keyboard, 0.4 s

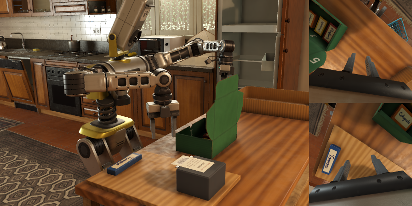R 21 427 1154, 1 100 0, 98 -1 18, 63. L 318 367 1582, -10 98 -15, 17 16 97, 31. Base. Camera 1405, -1 26 97, 100 3 0

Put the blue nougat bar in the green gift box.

R> a95 f18 s28 e28
